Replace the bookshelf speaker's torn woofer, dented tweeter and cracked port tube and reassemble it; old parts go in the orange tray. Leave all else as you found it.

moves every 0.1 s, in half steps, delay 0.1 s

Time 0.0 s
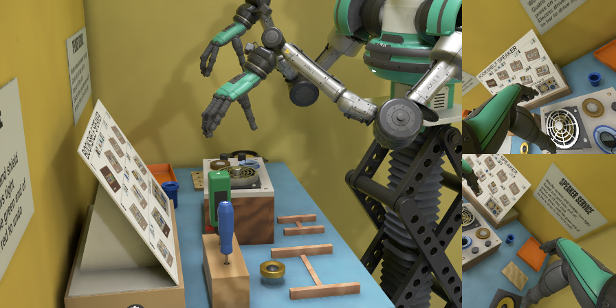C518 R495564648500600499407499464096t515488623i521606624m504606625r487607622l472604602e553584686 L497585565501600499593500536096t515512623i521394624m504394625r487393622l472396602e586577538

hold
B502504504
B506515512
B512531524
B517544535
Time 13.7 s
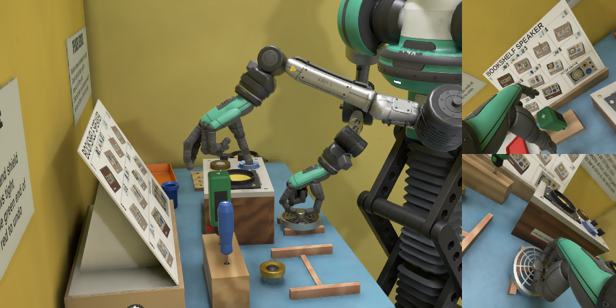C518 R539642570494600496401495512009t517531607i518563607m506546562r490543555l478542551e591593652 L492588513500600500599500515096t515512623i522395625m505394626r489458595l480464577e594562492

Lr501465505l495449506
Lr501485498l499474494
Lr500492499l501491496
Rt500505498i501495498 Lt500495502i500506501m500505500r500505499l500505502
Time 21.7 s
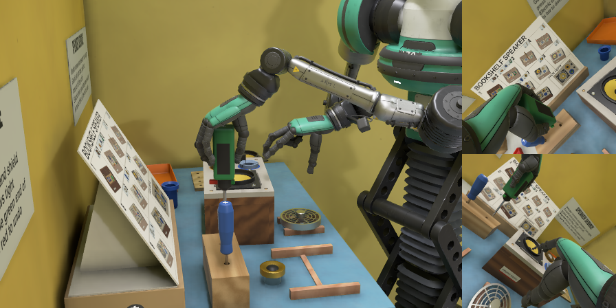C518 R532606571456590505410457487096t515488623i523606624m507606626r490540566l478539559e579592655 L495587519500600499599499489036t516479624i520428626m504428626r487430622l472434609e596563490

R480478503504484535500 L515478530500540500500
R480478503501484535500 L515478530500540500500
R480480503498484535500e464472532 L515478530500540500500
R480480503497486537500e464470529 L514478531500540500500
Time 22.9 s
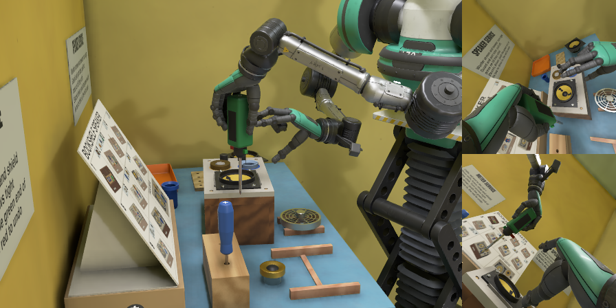C518 R518593571411543484461412474096t515488623i523606624m507606626r490540566l478539559e563578669 L504576537500600499556499417036t516479624i520428626m504428626r487430622l472434609e590557493

L515482530501540499500
R497498500497498503500 L515482530500540500500
L515482530500540500500
L517482531500540500500e480472514
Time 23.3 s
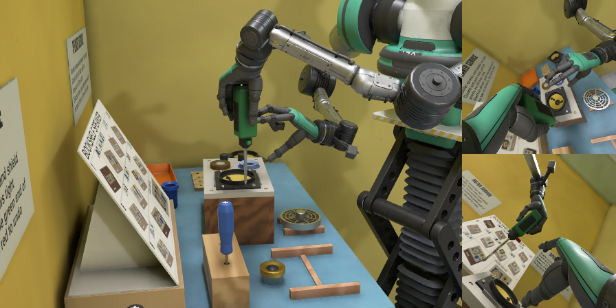C518 R517592571410539482466409475096t515488623i523606624m507606626r490540566l478539559e562577670 L507573544500600499531499405036t516479624i520428626m504428626r487430622l472434609e586553496

L515482533500540500500e480460508
L515482530500538500500e480454506
L514482528500536500500e482456510
L513486524500532500500e484464513
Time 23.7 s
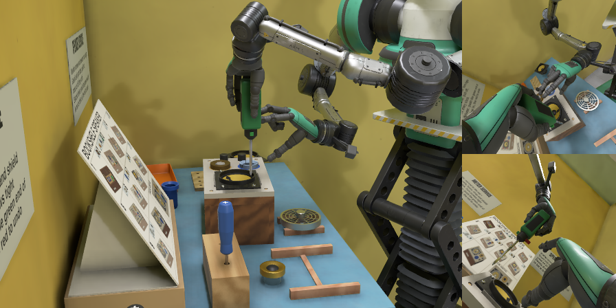C518 R517592571410539482466409475096t515488623i523606624m507606626r490540566l478539559e562577670 L510570550500600499503499400036t516479624i520428626m504428626r487430622l472434609e582546499

L508490517500522500500e489474511
L504492510500514500500e494482506
L504494504e494486500
Le499492496
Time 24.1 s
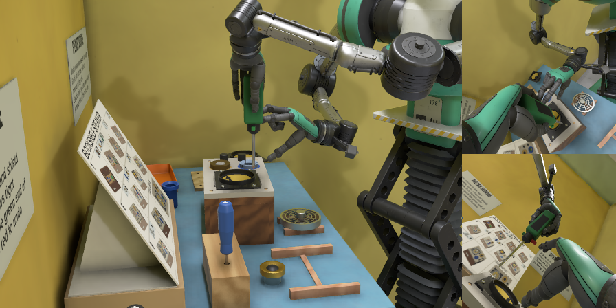C518 R517592571410539482466409476096t515488623i523606624m507606626r490540566l478539559e562576670 L512568553500600499488499401036t516479624i520428626m504428626r487430622l472434609e580541501

hold
L500498500
hold
hold
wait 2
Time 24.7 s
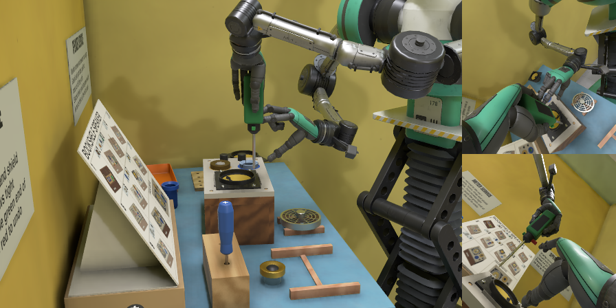C518 R517592571410539482466409475096t515488623i523606624m507606626r490540566l478539559e562577670 L512568553500600499488499401036t516479624i520428626m504428626r487430622l472434609e580540501

hold
hold
hold
hold
hold
hold
hold
hold
hold
hold
hold
hold
Lt501463486i500523493
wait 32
R503502494
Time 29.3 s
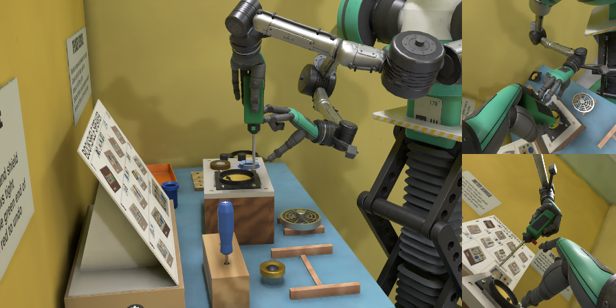C518 R517592571410539482466409475096t515488623i523606624m507606626r490540566l478539559e562577670 L512568553500600499488499401036t515479624i521428626m504428626r488430622l472434609e580540501

R504504487499502499500
R502504482
R500502480 Lt503463486
R500500483
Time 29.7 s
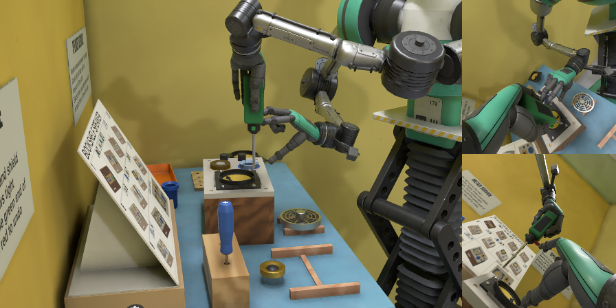C518 R517593569410539483465409476096t515488623i523606624m507606626r490540566l478539559e563579668 L512568553500600499488499401036t515479624i521428626m504428626r488430622l472434609e580540501

R500498486i502500500
R499498490
R499500493
hold
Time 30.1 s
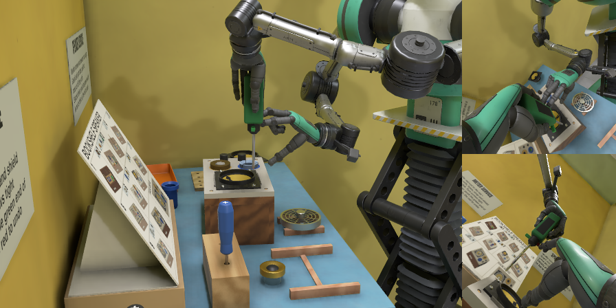C518 R517593566410539483465409477096t515488623i523605624m507606626r490540566l478539559e563581665 L512568553500600499488499401036t516479624i521428626m504428626r488430622l472434609e580540501

hold
Ri502501500
hold
hold
R503498525
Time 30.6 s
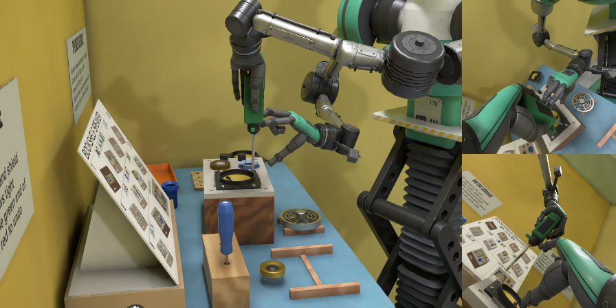C518 R517593566410539483465409477096t515488623i523605624m507606626r490540566l478539559e563582665 L512568553500600499488499401036t516479624i521428626m504428626r488430622l472434609e580540500

R504498547i503501499
R504498541i501501500
Ri499501500
R501500501
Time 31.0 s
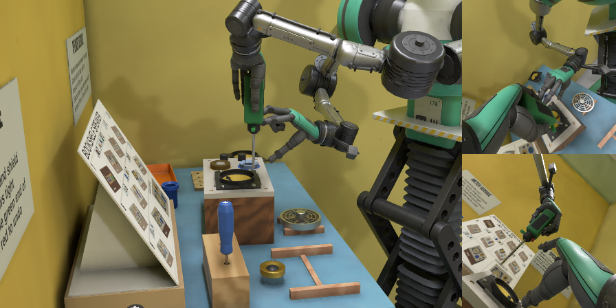C518 R517592572410539482465409476096t515488623i525604625m507606626r490540566l478539559e563577670 L512568553500600499488499401036t516479624i521428626m504428626r488430622l472434609e580540501

hold
hold
hold
hold
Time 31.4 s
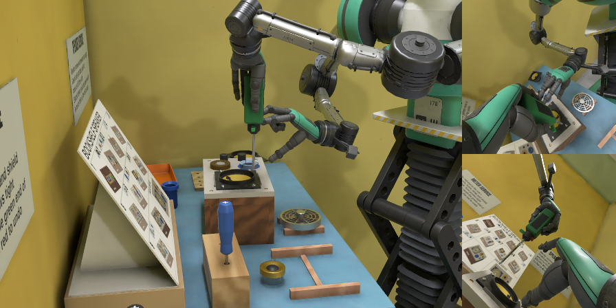C518 R518593572410539482465409476096t515488623i523604625m507606626r490540566l478539559e563577670 L512568553500600499488499401036t516479624i521428626m504428626r488430622l472434609e580540501

hold
R490500510501498496500 L500500500500492500500e504492487
R479502521506494489500 L500502500500482500500e510492476
R462504535509490480500 L500502500500474500500
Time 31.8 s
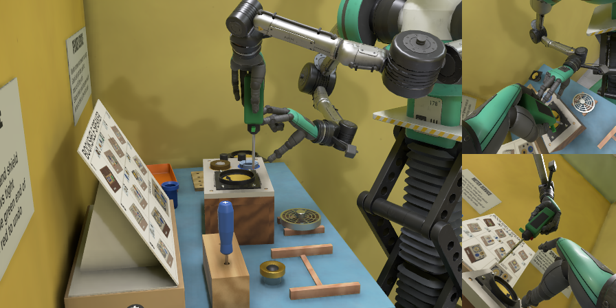C518 R516593574411541482464410475096t515488623i523604625m507606626r490540566l478539559e562576671 L512569553500600499492499400036t516479624i521428626m504428626r488430622l472434609e580539500

R450506546513486473500 L501504501500472500500
R442506555517486469500 L501506501500466500500
R439506558517484466500 L501508501500462500500
R436506558517486466500 L500508500500460500500e523510469
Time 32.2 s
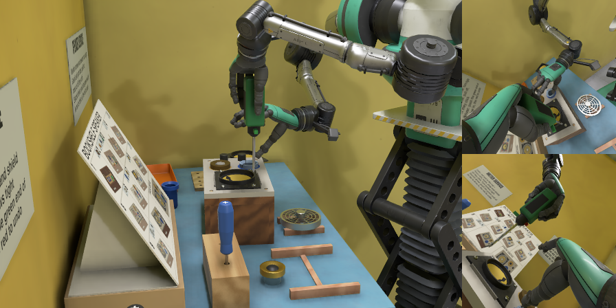C518 R506595584425562477449423461096t515488623i523604625m507606626r490540566l478539559e549547682 L512571554500600499517499402036t516479624i521428626m504428626r488430622l472434609e584542493

R435504556517486466500 L499508499501460501500e523506469
R435504556517486466500 L499506499501460501500
R436504558517488466500 L500508500500460500500
R436504558517488466500 L501508501500462500500
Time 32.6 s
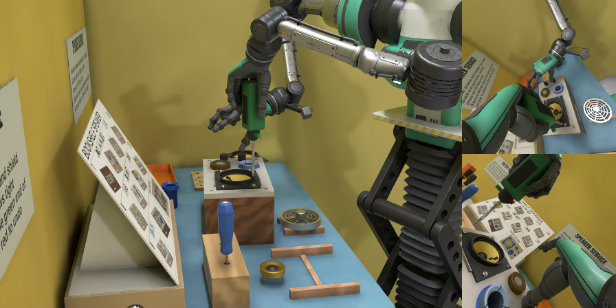C518 R494598595445580478438443447096t515488623i523604625m507606626r490540566l478539559e541513678 L511573553500600499544499410036t516479624i521428626m504428626r488430622l472434609e588543487

R436504558517488466500 L501508501500466500500
R435506556519488465500 L501508501500474500500
R435508556519490465500 L501508501500484500500
R436508555519490465500 L501506501
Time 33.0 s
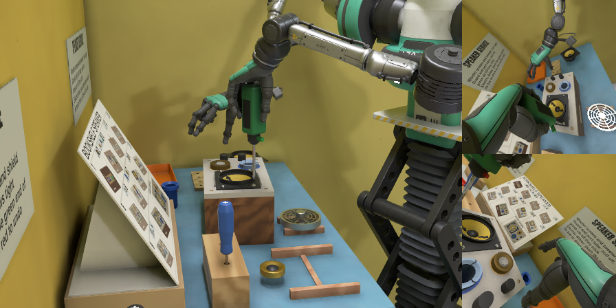C518 R483600604465592483432463436096t515488623i523604625m507606626r490540566l478539559e543500675 L511575553500600499560499420036t516479624i521428626m504428626r488430622l472434609e590543485

R439508555519490465500 L500502500500498500500
R442510552519492465500
R446510548517492469500
R462508535513494476500
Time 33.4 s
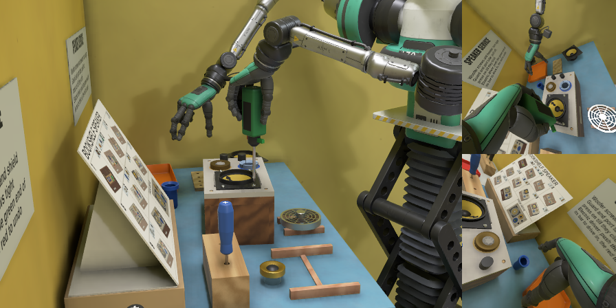C518 R470603617492600495431491428096t515488623i523604625m507606626r490540566l478539559e541502675 L511576554500600499562499421036t516479624i521428626m504428626r488430622l472434609e590544485

R474504522509496483500
R489502511506498492500
R496500504
hold
